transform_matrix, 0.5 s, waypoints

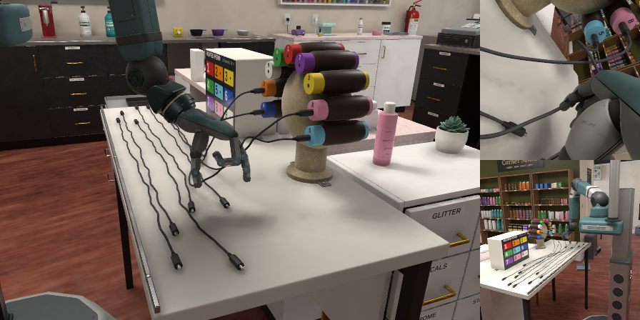R 478 -379 65, 0 -37 -93, 93 -35 14, 53, tips 15 1 125, 15 93 125, 6 44 74. Camera 254 -1036 370, 34 87 -36, 93 -36 2
matrix: 0.374 0.928 0.002 0.478 0.861 -0.346 -0.372 -0.379 -0.344 0.141 -0.928 0.065; gripper: 0.053; thumb: 0.015 0.001 0.125; index: 0.015 0.093 0.125; middle: 0.006 0.044 0.074

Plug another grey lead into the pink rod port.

matrix: 0.422 0.899 -0.114 0.470 0.878 -0.437 -0.195 -0.374 -0.225 -0.017 -0.974 0.100; thumb: 0.015 0.000 0.125; index: 0.014 0.094 0.125; middle: 0.006 0.043 0.074
